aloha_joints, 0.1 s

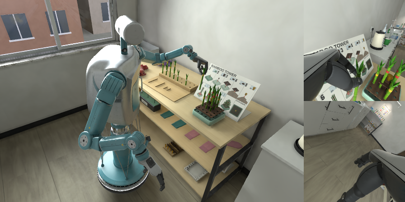R joints -18 27 38 129 25 -83 23, 324 -502 58, -1 -1 -100, 82 -58 0, 96, tips 15 -12 123, 21 106 124, 4 106 125. L joints 46 51 -16 99 72 -65 48, 586 287 260, 14 -70 -70, -98 -20 0, 0, tips 15 -36 124, 16 -58 125, 7 -44 63. Torso joints 296. Base. Camera 372 -1024 879, -10 81 -57, 99 14 2
[0.809, 0.898, -0.286, 1.723, 1.263, -1.134, 0.836, 0.00, 0.015, -0.036, 0.124, 0.016, -0.058, 0.125, 0.007, -0.044, 0.063, -0.306, 0.470, 0.663, 2.252, 0.432, -1.443, 0.408, 1.00, 0.015, -0.012, 0.123, 0.021, 0.106, 0.124, 0.004, 0.106, 0.125, 0.296, 0.000, 0.000, 0.000]

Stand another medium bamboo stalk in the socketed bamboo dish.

[0.945, 0.760, -0.386, 1.631, 1.244, -1.168, 0.778, 0.00, 0.016, -0.046, 0.121, 0.018, -0.048, 0.122, 0.007, -0.044, 0.063, -0.306, 0.470, 0.665, 2.252, 0.434, -1.441, 0.407, 1.00, 0.015, -0.012, 0.123, 0.021, 0.106, 0.124, 0.004, 0.106, 0.125, 0.296, 0.000, 0.000, 0.000]
